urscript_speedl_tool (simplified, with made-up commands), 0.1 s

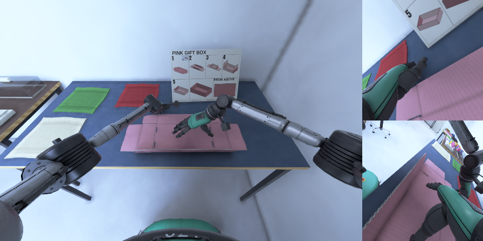R 65 528 377, 0 100 -1, -100 0 -1, 96, tips 17 -31 114, 25 130 111, 4 147 108, -17 140 102, -34 115 94. L -116 576 543, -1 100 -1, 10 -1 -99, 0, tips 64 -96 79, 23 -80 105, 5 -84 111, -13 -78 105, -32 -69 91. Base. Head 0 44. Camera 575, 0 74 67, 100 0 0

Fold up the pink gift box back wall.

right: speedl(in_tool([-0.007, -0.004, 0.046, 0.09, 0.23, 0.00]), a=5)
right: rq_move(0)
right: set_thumb([0.000, 0.000, 0.000])
right: set_index([0.000, 0.000, 0.000])
right: set_middle([0.000, 0.000, 0.000])
right: set_ring([0.000, 0.000, 0.000])
right: set_little([-0.012, 0.016, -0.016])
left: speedl(in_tool([0.030, 0.005, 0.000, 0.00, 0.00, 0.09]), a=5)
left: rq_move(255)
left: set_thumb([0.000, 0.000, 0.000])
left: set_index([0.000, 0.000, 0.000])
left: set_middle([0.000, 0.000, 0.000])
left: set_ring([0.000, 0.000, 0.000])
left: set_little([0.000, 0.000, 0.000])
set_base([0.000, 0.000, 0.00])
set_head([0.00, 0.00])
